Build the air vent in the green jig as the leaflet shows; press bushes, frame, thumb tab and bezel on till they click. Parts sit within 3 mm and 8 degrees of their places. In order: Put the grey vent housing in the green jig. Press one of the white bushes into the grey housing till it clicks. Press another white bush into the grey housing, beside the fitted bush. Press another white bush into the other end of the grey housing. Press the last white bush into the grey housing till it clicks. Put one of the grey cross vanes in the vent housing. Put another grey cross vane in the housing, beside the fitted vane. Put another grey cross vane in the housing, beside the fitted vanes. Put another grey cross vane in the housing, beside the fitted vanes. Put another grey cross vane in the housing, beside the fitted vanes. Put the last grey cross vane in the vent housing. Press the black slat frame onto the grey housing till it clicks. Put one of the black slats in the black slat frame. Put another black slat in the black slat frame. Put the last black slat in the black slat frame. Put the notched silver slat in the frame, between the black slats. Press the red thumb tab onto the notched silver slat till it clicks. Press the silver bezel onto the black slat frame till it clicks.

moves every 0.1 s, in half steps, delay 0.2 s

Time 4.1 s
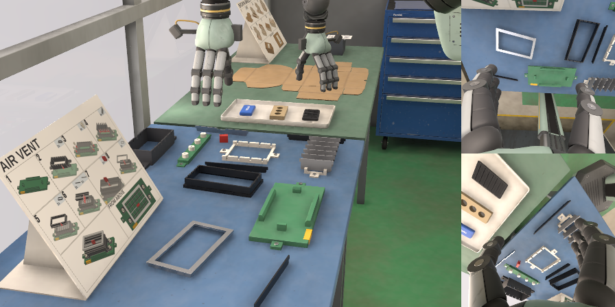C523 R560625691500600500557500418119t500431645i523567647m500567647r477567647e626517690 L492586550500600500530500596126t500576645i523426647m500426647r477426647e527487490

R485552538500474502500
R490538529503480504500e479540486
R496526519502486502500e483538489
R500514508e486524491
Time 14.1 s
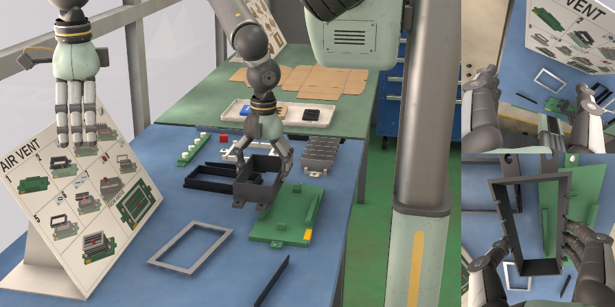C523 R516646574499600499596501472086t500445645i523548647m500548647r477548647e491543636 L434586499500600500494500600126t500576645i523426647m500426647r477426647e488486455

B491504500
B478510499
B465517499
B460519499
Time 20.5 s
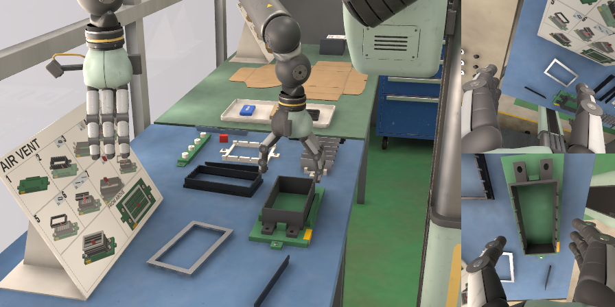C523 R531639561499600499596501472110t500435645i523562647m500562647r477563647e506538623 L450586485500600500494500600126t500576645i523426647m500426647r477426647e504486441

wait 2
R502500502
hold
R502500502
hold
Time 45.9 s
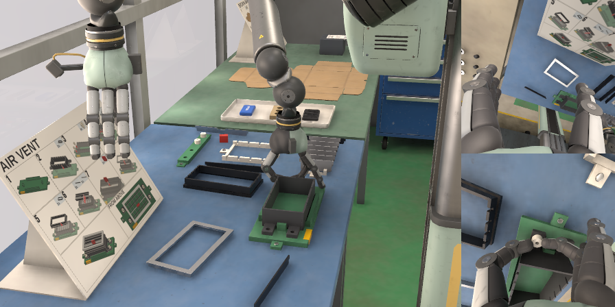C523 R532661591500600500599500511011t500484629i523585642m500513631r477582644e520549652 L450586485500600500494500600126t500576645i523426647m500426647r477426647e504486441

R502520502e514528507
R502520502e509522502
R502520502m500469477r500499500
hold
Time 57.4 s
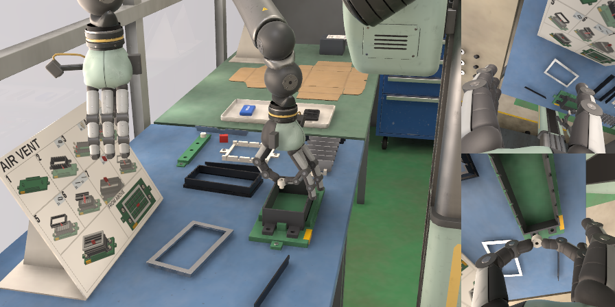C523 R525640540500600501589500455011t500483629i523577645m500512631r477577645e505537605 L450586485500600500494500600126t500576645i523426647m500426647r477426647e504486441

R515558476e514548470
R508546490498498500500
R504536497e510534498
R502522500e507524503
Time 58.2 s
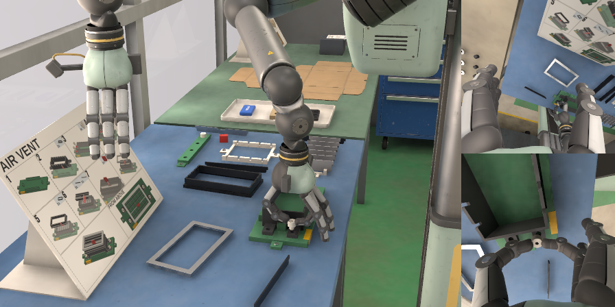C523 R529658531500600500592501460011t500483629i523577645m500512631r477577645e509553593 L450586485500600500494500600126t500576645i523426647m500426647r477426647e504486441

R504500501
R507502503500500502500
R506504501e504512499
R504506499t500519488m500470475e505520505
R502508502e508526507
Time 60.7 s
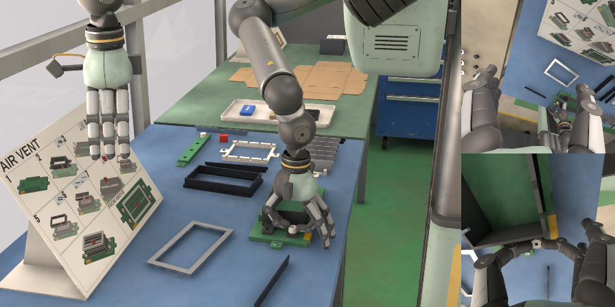C523 R530662531499600501592501460012t500482628i523577645m500512629r477577645e511559594 L450586485500600500494500600126t500576645i523426647m500426647r477426647e504486441

R502492502
Rt500519487m500470476
R502496502
R502496502
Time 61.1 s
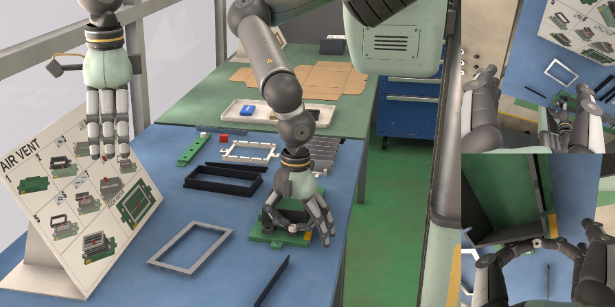C523 R530661531499600501592501460012t500483629i523577645m500512630r477577645e511559594 L450586485500600500494500600126t500576645i523426647m500426647r477426647e504486441

hold
hold
R502500500
R502502500
R502504502
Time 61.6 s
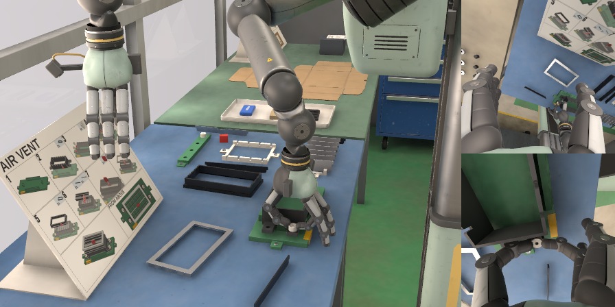C523 R530661531499600501592501460011t500483629i523577645m500512630r477577645e511559594 L450586485500600500494500600126t500576645i523426647m500426647r477426647e504486441

R502504502
hold
hold
hold
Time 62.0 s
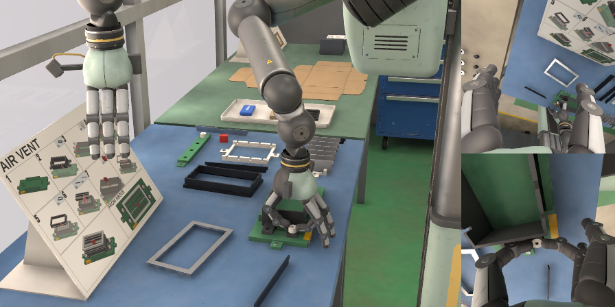C523 R530662531499600501592501460011t500483629i523577645m500512630r477577645e511559594 L450586485500600500494500600126t500576645i523426647m500426647r477426647e504486441

R502500502t500510494m500483489
Rt500499500m500499500
R502500502m500500501
Rt500499500m500501500
Rt500499500
Ri500502499m500501500r500502499
R504498501t500495500i500505498m500506500r500505498
R502494502t500491500i500514493m500511499r500512494
R502482502i500514492r500514492
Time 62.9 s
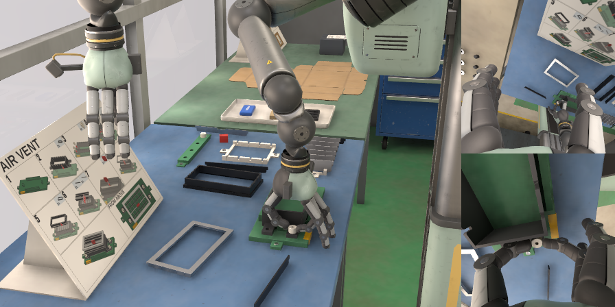C523 R530662531499600501592501460016t500481628i523578644m500514631r477578644e511559594 L450586485500600500494500600126t500576645i523426647m500426647r477426647e504486441

R503470504t500497500i500516490m500505500r500513492
R498454511i500512491m500501500r500512492
R493442524500502500500t500501501i500508494r500509494
R485440546500504500500i500505496m500499500r500507494e480446541
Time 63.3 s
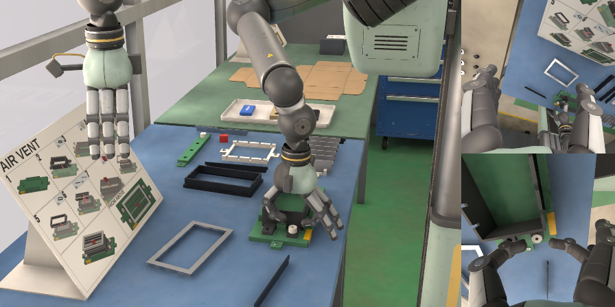C523 R530657531499600501592501460032t500474628i523595635m500524630r477593636e510557595 L450586485500600500494500600126t500576645i523426647m500426647r477426647e504486441

R479446568500506500500e477428558
R474456583500508500500t500501500r500502498e485436575
R472466590502508500500r500502498e490436582
R470476592500508500500e499440584
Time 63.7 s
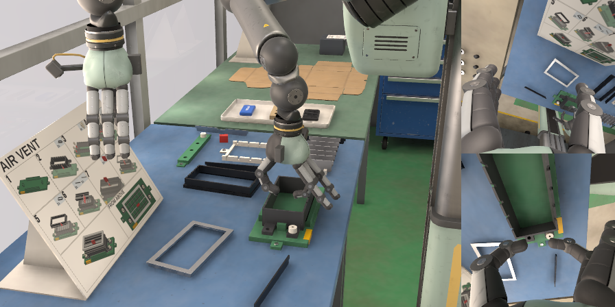C523 R526645543499600500590501457031t500475629i523602629m500523630r477599632e506546604 L450586485500600500494500600126t500576645i523426647m500426647r477426647e504486441

R467480595500510500500
R469486594500510498500
R469490596502508500500r500503498
R469494594500508500500e533490599
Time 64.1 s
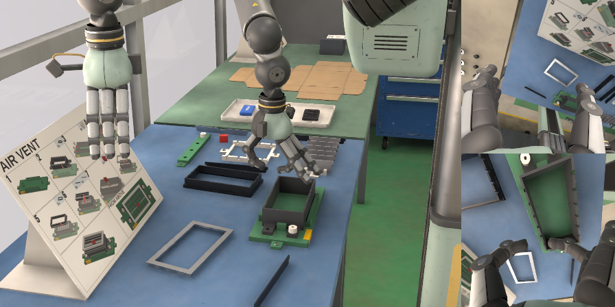C523 R518640563499600500587501450030t500475629i523602629m500523630r477598633e506534624 L450586485500600500494500600126t500576645i523426647m500426647r477426647e504486441

R469496594500510500500r500504496e540498596
R467498597500510500500e545494591
R467500595500508500500e545486580
R467502595500508500500e546486572
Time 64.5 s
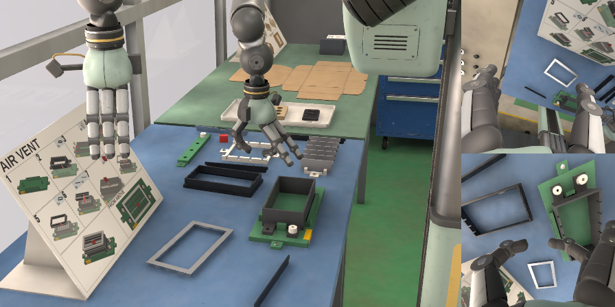C523 R511639585499600500583501445030t500475629i523602629m500523630r477601631e514531646 L450586485500600500494500600126t500576645i523426647m500426647r477426647e504486441

R469504594500510500500e546490566
R469506596502510502500
R467506595500508502500
R467508595500508500500
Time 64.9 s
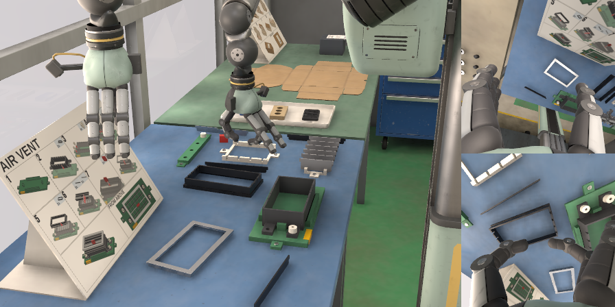C523 R504639606500600501579501439030t500475629i523602629m500523630r477602629e525528663 L450586485500600500494500600126t500576645i523426647m500426647r477426647e504486441

R467508597500510500500
R467510595500510500500
R467512595500510502500e530498524
R467514595500510502500e522500516
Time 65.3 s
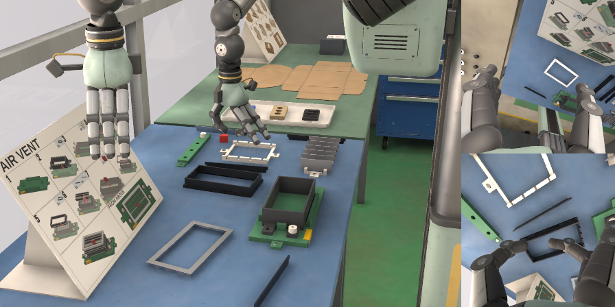C523 R496641627500600500575500434030t500475629i523602629m500523630r477602629e535528673 L450586485500600500494500600126t500576645i523426647m500426647r477426647e504486441

R466512593500508500500e522520518
R469514594500508500500
R469518594500510502500
R466518593502510502500
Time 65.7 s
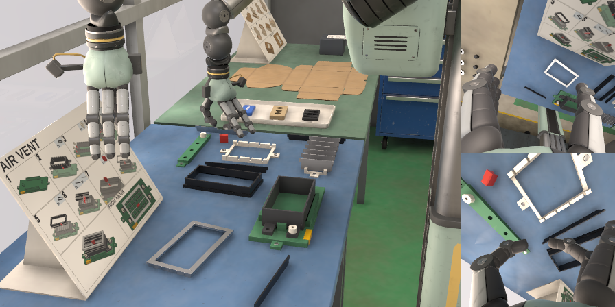C523 R489645649500600500570500429030t500475629i523602629m500523630r477602629e542529678 L450586485500600500494500600126t500576645i523426647m500426647r477426647e504487441

R470522590502508500500
R470522584500508500500
R473522577500508502500
R479522564500506502500
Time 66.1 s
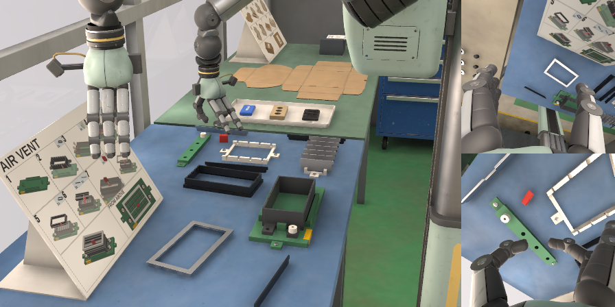C523 R482649669500600501565500424030t500475629i523602629m500523630r477602629e543533679 L450586486500600500494500600126t500576645i523426647m500426647r477426647e504487441

R484520548500504502500
R490520533502504500500
R495516517
R499508506
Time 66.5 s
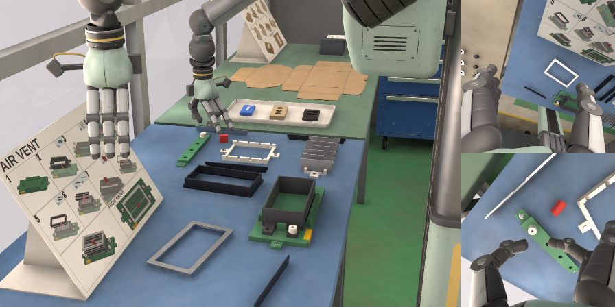C523 R477654683500600500562500421030t500475629i523602629m500523630r477602629e540538676 L450586486500600500494500600126t500576645i523426647m500426647r477426647e504487441

R500500502500500502500
hold
R504498499
R504500497
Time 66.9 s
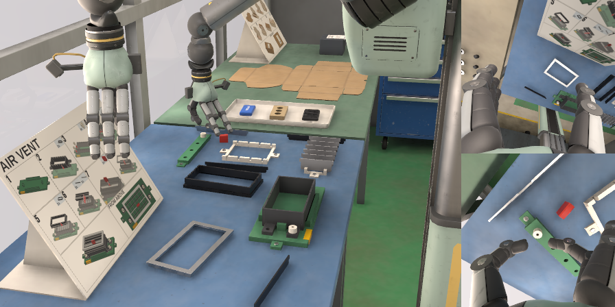C523 R477656684500600501561501421030t500475629i523602629m500523630r477602629e538540675 L450586485500600500494500600126t500576645i523426647m500426647r477426647e504487441

R502508498
R499518496
R501524496
R502524500
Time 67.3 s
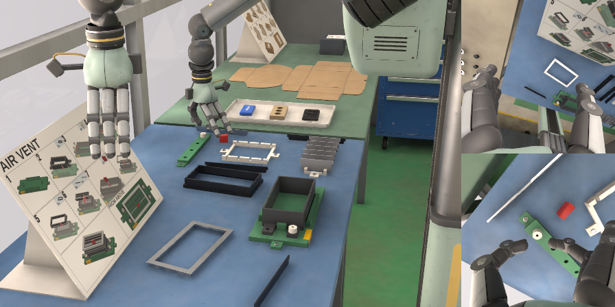C523 R477657684499600501562501421030t500475629i523602629m500523630r477602629e538540675 L450586486500600500494500600126t500576645i523426647m500426647r477426647e504487441

R502520500
R504516499
hold
hold
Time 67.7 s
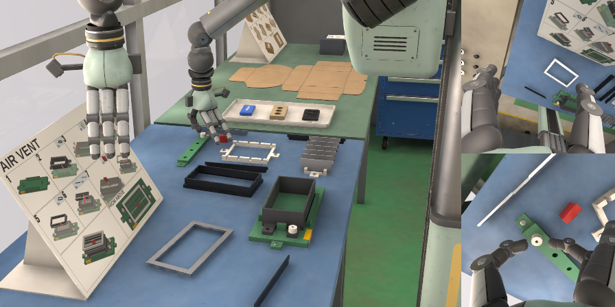C523 R476662684500600501562501421030t500475629i523602629m500523630r477602629e536544673 L450586486500600500494500600126t500576645i523426647m500426647r477426647e504487441

R502498500
hold
Rt500502500m500499500
Rt500505500m500495500
hold
Rt500504500m500495500
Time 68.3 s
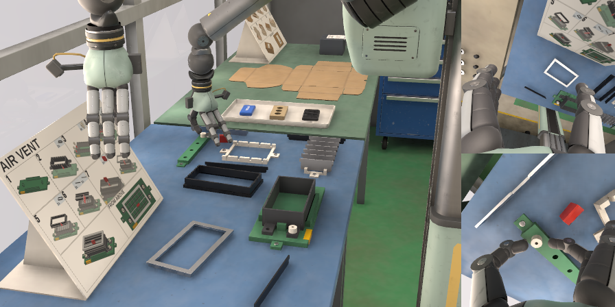C523 R476663684499600501562501421030t500475629i523602629m500523630r477602629e536545672 L450586486500600500494500600126t500576645i523426647m500426647r477426647e504487441

Rt500503500m500495500
Rt500503500m500495500
Rt500503500m500495501
Rt500504499m500495500
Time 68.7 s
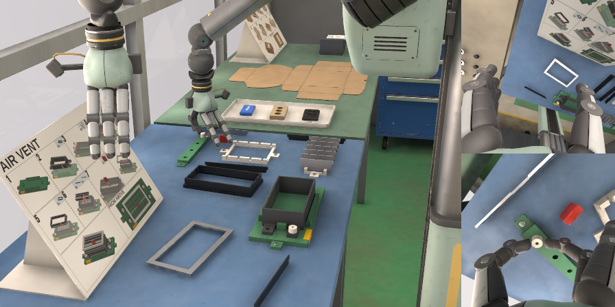C523 R476663684499600501562501421018t500480629i523602629m500516630r477602629e536545672 L450586486500600500494500600126t500576645i523426647m500426647r477426647e504487441

Rt500502498m500495497r500499501
Rt500510493i500497503m500483488r500496503
Rt500517488i500494505m500474479r500494505
Rt500518487i500494505m500473478r500494505
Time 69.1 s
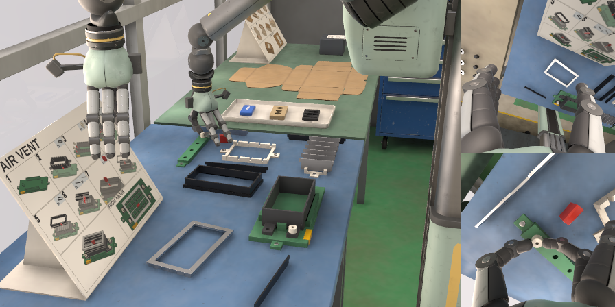C523 R476663684499600501562501421013t500482629i523602630m500513630r477602629e536545672 L450586485500600500494500600126t500576645i523426647m500426647r477426647e504487441

Rt500519488i500494505m500471478r500494505
Ri500494505r500494505
R502496500i500493505r500493504
R502484500m500470477r500493504
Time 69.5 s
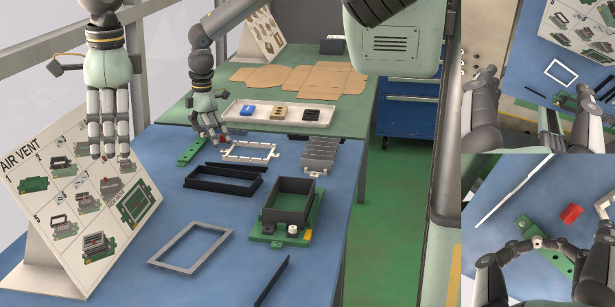C523 R476663684499600501562501421012t500483628i523596635m500513630r477595635e536545672 L450586486500600500494500600126t500576645i523426647m500426647r477426647e504487441

R503470495m500470476r500493504
R510464478i500496502r500493504
R515462456500498500500e506468511
R521462432500496500500i500496502r500494503
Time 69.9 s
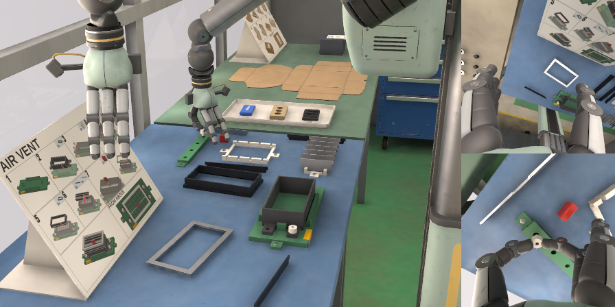C523 R477659683499600501561501421012t500483628i523589640m500513630r477587640e537543674 L450586486500600500494500600126t500576645i523426647m500426647r477426647e504487441

R525464415500496500500i500495503r500494503
R531468404500496500500
R531470402500496500500
R529474404500496498500
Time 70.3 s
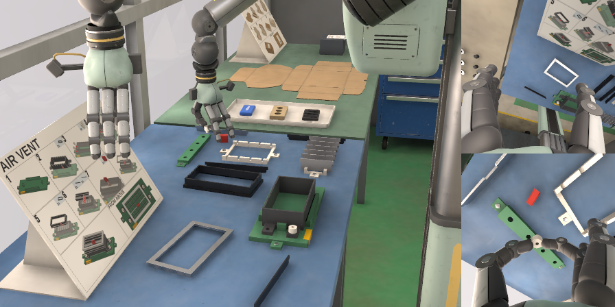C523 R481652667499600501563501423012t500483628i523584643m500513630r477579644e541536677 L450586486500600500494500600126t500576645i523426647m500426647r477426647e504486441

R531476402498494498500e481492488
R531478402498494500500e478488484
R531480402500496500500e473494479
R531482402500496500500
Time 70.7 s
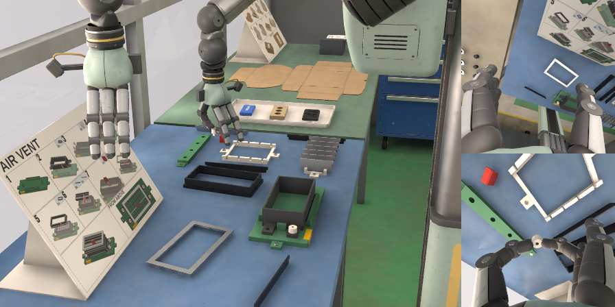C523 R487647645499600501566501425012t500483628i523582644m500513630r477578645e540533677 L450586485500600500494500600126t500576645i523426647m500426647r477426647e504486441

R531484404500496500500
R531484402500494498500
R532486399498494498500
R531488402498496500500
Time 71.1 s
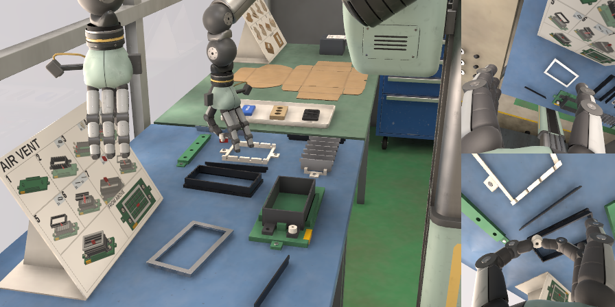C523 R493643623499600501569502427012t500483628i523582644m500513630r477578645e534532672 L450586485500600500494500600126t500576645i523426647m500426647r477426647e504486441

R530488400500496500500e452504445
R533490401500494500500e449506433
R530492400e450506427
R530494400500496500500e453514424
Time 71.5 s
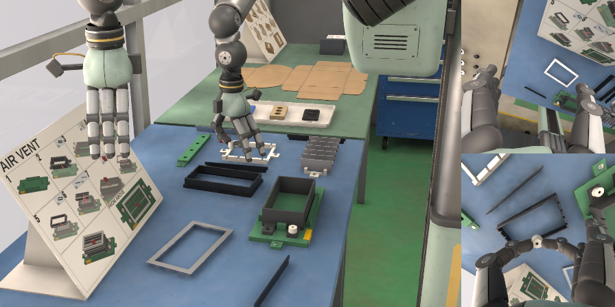C523 R498640600499600501571501430012t500483628i523582644m500513630r477578645e524534662 L450586485500600500494500600126t500576645i523426647m500426647r477426647e504486441

R531496404500494500500e459518421
R533498401498494498500e462514416
R531502404498496498500e466512407
R531506402500496500500e466494397
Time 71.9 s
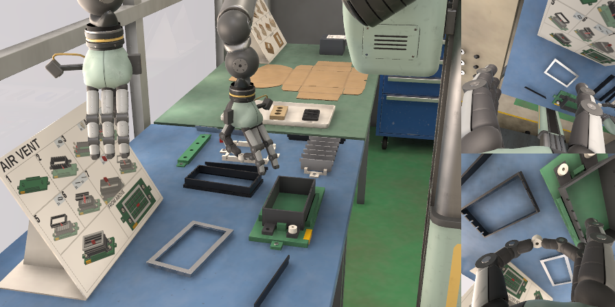C523 R504640578499600501574501433012t500483628i523582644m500513630r477578645e514536645 L450586485500600500494500600126t500576645i523426647m500426647r477426647e504486441

R533510401500496500500e473498391
R531516402500494500500
R529522404498494500500t500519488m500470474
R526532417
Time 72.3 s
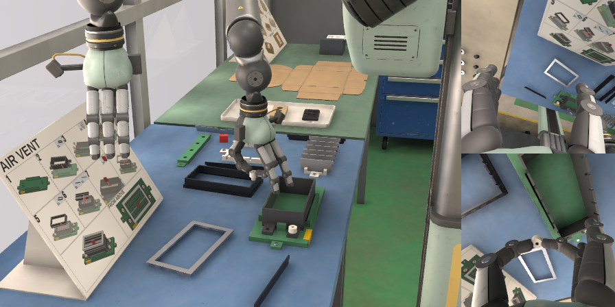C523 R510642555500600501576501435011t500483628i523582644m500513630r477578645e506537623 L450586485500600500494500600126t500576645i523426647m500426647r477426647e504486441

R525542425498498500500e509550425
R518548449e511548447
R512548471498498500500e511538465
R506538489e508528482
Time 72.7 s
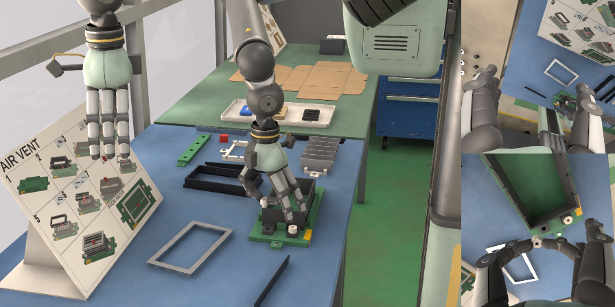C523 R515650537500600500578500437011t500483629i523582644m500513630r477578645e506545604 L450586485500600500494500600126t500576645i523426647m500426647r477426647e504486441

R504528497
hold
R502502502
R502500502500500502500
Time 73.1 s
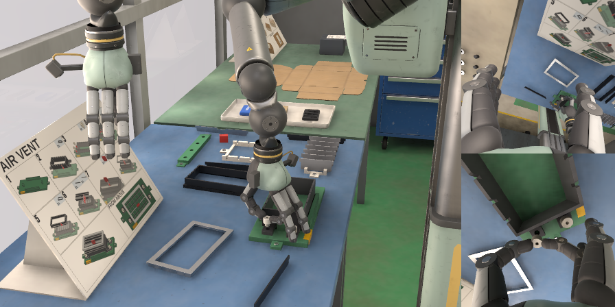C523 R516658534500600500578500438011t500483629i523582644m500513630r477578645e508552599 L450586485500600500494500600126t500576645i523426647m500426647r477426647e504486441

hold
hold
R505498505
R508500507
